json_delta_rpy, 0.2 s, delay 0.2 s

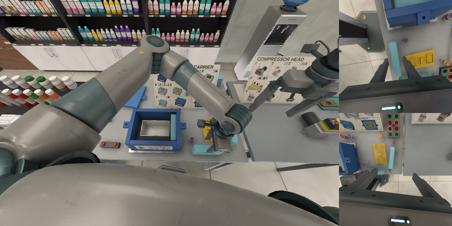R 432 -337 328, 0 0 -100, 0 -100 0, 128. L 319 -151 143, 0 1 -100, 99 13 0, 52. Base. Camera 123 8 697, 52 10 -85, 18 -98 0

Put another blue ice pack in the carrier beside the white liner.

{}
